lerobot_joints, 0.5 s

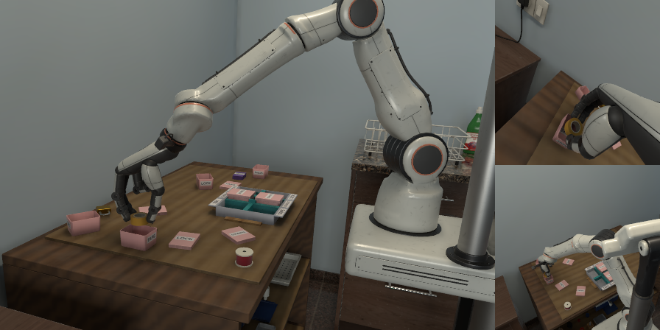R joints -23 24 104 -45 26 49, 678 233 95, -1 1 -100, 100 -1 -1, 37, tips 22 37 177, 34 95 178, 9 95 178, -15 59 86, -31 57 78. Torso joints 502. Base. Camera 153 1012 459, 30 -92 -25, -95 -32 4
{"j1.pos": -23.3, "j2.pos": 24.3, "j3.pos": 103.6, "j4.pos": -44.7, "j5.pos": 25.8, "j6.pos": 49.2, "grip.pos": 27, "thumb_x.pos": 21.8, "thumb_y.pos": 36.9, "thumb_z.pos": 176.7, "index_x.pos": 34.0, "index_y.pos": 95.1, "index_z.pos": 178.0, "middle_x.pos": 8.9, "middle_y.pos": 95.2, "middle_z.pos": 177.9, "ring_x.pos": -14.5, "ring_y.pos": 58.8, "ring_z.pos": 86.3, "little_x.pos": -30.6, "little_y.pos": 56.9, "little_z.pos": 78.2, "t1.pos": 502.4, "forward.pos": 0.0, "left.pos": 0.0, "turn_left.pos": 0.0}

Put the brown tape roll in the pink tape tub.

{"j1.pos": -22.8, "j2.pos": 27.0, "j3.pos": 103.5, "j4.pos": -49.1, "j5.pos": 23.5, "j6.pos": 54.9, "grip.pos": 16, "thumb_x.pos": 22.2, "thumb_y.pos": 40.8, "thumb_z.pos": 175.9, "index_x.pos": 33.7, "index_y.pos": 93.2, "index_z.pos": 177.6, "middle_x.pos": 8.8, "middle_y.pos": 93.1, "middle_z.pos": 177.2, "ring_x.pos": -14.8, "ring_y.pos": 59.1, "ring_z.pos": 86.0, "little_x.pos": -30.0, "little_y.pos": 56.9, "little_z.pos": 78.1, "t1.pos": 502.4, "forward.pos": 0.0, "left.pos": 0.0, "turn_left.pos": 0.0}
